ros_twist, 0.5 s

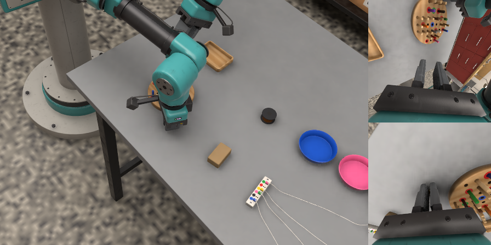R 847 -46 12, 0 0 -100, -95 31 0, 7. L 690 90 130, 0 -58 -81, 0 -81 58, 20. Camera 1395 -447 990, -45 36 -82, 57 82 5

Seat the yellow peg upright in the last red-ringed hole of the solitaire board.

right_twist: {linear: {x: -0.006, y: 0.000, z: 0.024}, angular: {x: 0.02, y: 0.00, z: 0.01}}
right_gripper: {position: 0.000}
left_twist: {linear: {x: 0.000, y: 0.000, z: 0.000}, angular: {x: 0.00, y: 0.00, z: 0.00}}
left_gripper: {position: 0.020}
